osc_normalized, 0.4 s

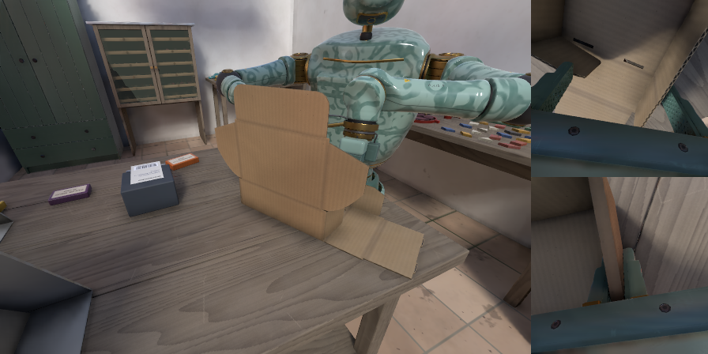R 605 -106 27, 44 -2 -90, -2 -100 1, 10. L 578 125 76, 18 1 -98, -98 -5 -18, 101. Base. Camera 1064 240 365, -72 -50 -48, -57 82 -1

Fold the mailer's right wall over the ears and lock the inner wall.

[0.003, -0.004, -0.024, -0.001, -0.005, 0.005, 0.83, 0.000, 0.000, 0.000, 0.000, 0.000, 0.000, -0.84, 0.000, 0.000, 0.000]
